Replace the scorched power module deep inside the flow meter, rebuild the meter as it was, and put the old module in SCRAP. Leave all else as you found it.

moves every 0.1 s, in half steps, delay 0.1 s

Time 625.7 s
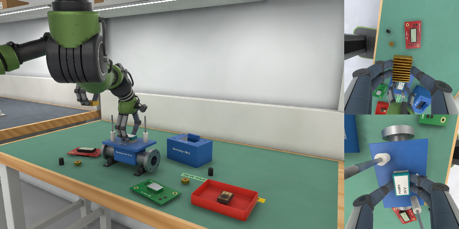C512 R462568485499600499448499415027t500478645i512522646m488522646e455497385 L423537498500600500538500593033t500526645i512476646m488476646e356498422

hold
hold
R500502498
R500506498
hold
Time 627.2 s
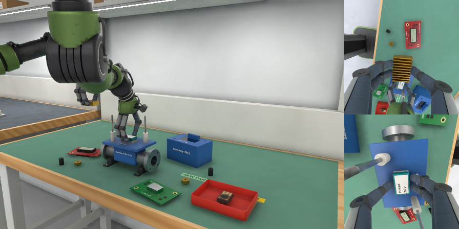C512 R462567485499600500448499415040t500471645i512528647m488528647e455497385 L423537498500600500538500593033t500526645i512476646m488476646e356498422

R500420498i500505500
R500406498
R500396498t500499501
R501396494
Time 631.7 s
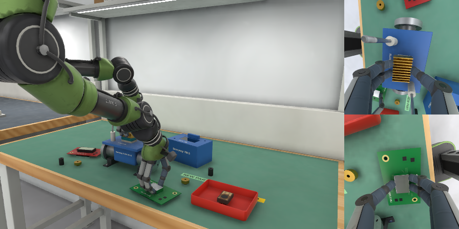C512 R490592433500600500433500426027t500479646i512522647m488523647e443495352 L461564485489599494552510584033t500526645i512476646m488476646e382493435

Rt500515494i500488496m500488496 L494504497508500481500
Rm500488496 L498504498506500487500
L500502498503500492500
hold
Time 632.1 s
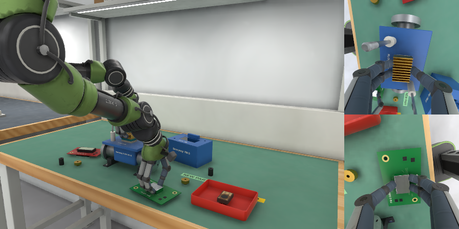C512 R490592433500600500433500426025t500480645i512522646m488522646e443495352 L461565485499600499553501585033t500526645i512476646m488476646e376495432

hold
hold
hold
R498480500 Lt500493498i500506498m500506498
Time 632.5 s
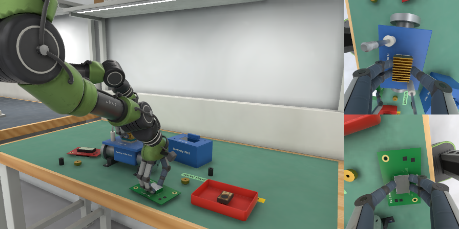C512 R490592433500600500433500426025t500480645i512522646m488522646e443495352 L461565485500600500553500585033t500526645i512476646m488476646e376495432

R498460500 L498498500t500499500i500501500m500501500
R498440502 Lt500502500i500499500m500499500
R496428504 Lt500503500i500497500m500497500
R495418508500498500500 L498492498t500504500i500496500m500496500
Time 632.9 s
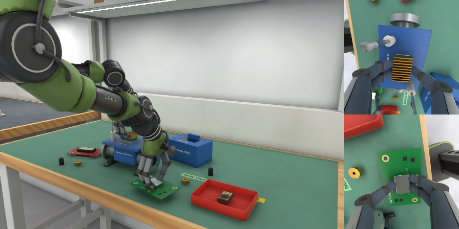C512 R490585433500600500433500426025t500480645i512522646m488522646e442494349 L461565485500600500553500585036t500528645i512474647m488474646e376495432

R493410509 L498482498t500506500i500494500m500494500
R491406511 L498460498t500504500i500495500
R490404513 L498440500
R488406515500498500500 L498418500t500501500m500498500
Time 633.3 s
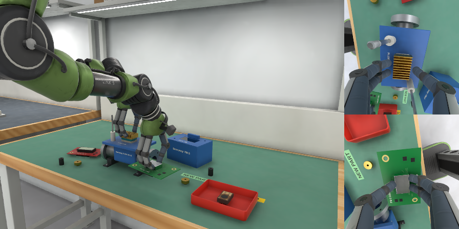C512 R489569435500600500434500425025t500480645i512522646m488522646e441492345 L461561485500600500553500585047t500533645i512469646m488469646e375495431

R488406519 L498404500
R485408523500498500500 L490396499
R483408528500498500500 L478400500500496500500
R480412532500496500500 L441426501500492500500
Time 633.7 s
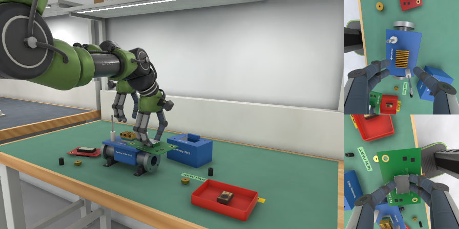C512 R487555438500600500434500425025t500480645i512522646m488522646e442492345 L461547485501600500553500585048t500533645i512468646m488468646e375495431

R477416540 L405458503500486502500
R470430551500494500500 L377488504500482502500
R463446564500494500500 L369504505500480502500
R457462574500492500500 L371524504500482500500
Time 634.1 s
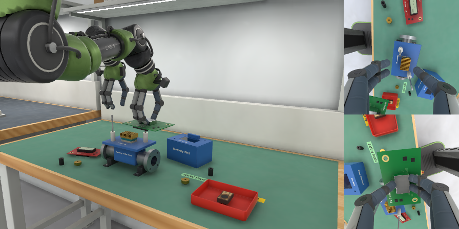C512 R484540445500600500436500423025t500480645i512522646m488522646e447494349 L448537486500600500547500588048t500533645i512468646m488468646e366497428

R455474579500492500500 L377540504500482500500
R457484582500492500500 L387562503500484500500
R454490583500492500500 L399578503500484502500
R454496583500492500500 L409592502502486502500
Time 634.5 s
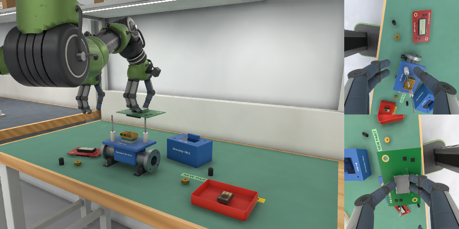C512 R476535458500600500440500420025t500480645i512522646m488522646e453497361 L426544487501600500537500593048t500533645i512468646m488468646e351498418

R454498583500492500500 L415600503502488502500
R455500581502492502500 L419604501502488500500
R457502576502492500500 L421604501500488500500
R462508566 L423602501500488500500
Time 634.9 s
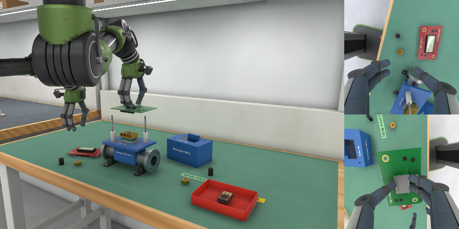C512 R468535473500600500444500417025t500480645i512522646m488522646e455498375 L411561488500600500529500596048t500533645i512468646m488468646e344497411

R470514555500494500500 L427596502502490500500
R480524536 L438580499502492500500
R488528521 L452562499502494500500
R495522506t500513496i500487496m500487496 L472534499
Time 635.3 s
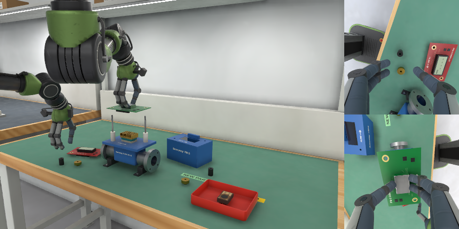C512 R463537484500600500447500415025t500480645i512522646m488522646e454497385 L398578488500600500523500597048t500533645i512468646m488468646e343496406

hold
R500502498502500500500 L496502498
L500500498
hold
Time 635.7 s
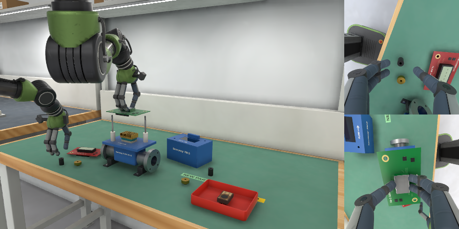C512 R462540485500600500447500415025t500480645i512522646m488522646e454497385 L394583489500600500521500598048t500533645i512468646m488468646e343496405

R500500498i500489496m500489496 L500500498t500496500i500504500m500504500
R500510498500500502500t500511497i500490497m500490497 L500510498t500495500i500505500m500505500
R500520498498500502500t500510497i500491497m500491497 L500522498500498500500
R500524498t500510497 L500530498t500495500i500505500m500505500
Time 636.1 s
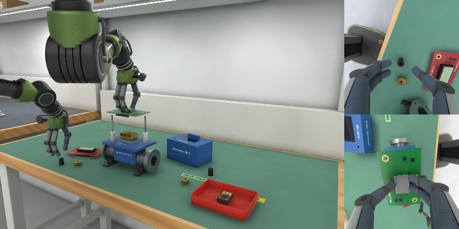C512 R462542485500600500447500415025t500479645i512521646m488522646e454497385 L394584488500600500521500598041t500530645i512471646m488471646e344496406

R500520498t500509497i500492498m500492498 L500532498t500495500i500505500m500505500
R500512498 L500530498i500505500
Ri500493498m500493498 L500528498t500495500i500505500m500505500
Rt500508498 L500524498t500495500i500505500m500504500
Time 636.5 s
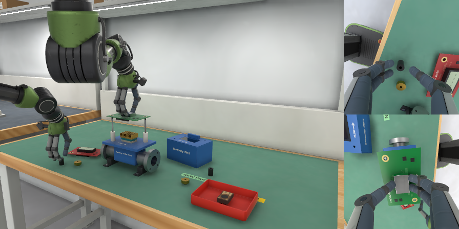C512 R462545485499600499447499415025t500479645i512522646m488522646e454497385 L394589488500600500521500598031t500525645i512477646m488476646e345497408

L500520498i500505500m500504500
L500516500t500496500i500505500m500504500
L498512498t500496500i500505500m500504500
L500508500t500496500i500505500m500504500
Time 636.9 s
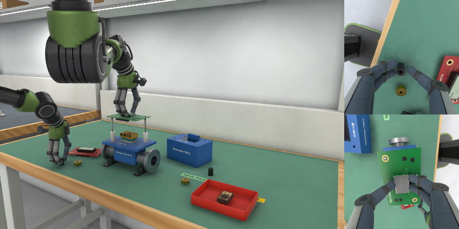C512 R462545485499600499447499415026t500479646i512522646m488522646e454497385 L394593489500600500521500598019t500519645i512483646m488481646e346497409

Lt500496500i500505500m500504500
L500500498t500496500i500505500m500504500
Lt500496500i500505500m500504500
Lt500496500i500505500m500504500
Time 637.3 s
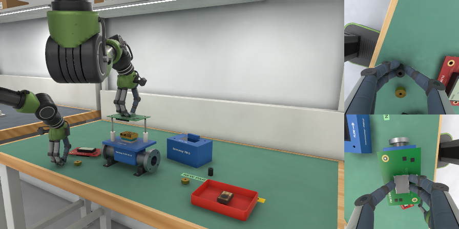C512 R462545485499600499447499415026t500479646i512522646m488522646e454497385 L395594489500600500521500598011t500515645i512488647m488485646e346497410

Lt500501500i500505500m500499500
Lt500497499i500502499m500502499
Lt500494497i500503498m500504498
Lt500493497
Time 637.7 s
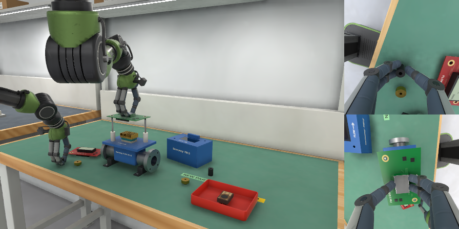C512 R462545485499600499447499415026t500479646i512522646m488522646e454497385 L394594488500600500521500598009t500514646i512490647m488486646e346497410

Li500504498m500505499
L500500498
hold
Lm500505498
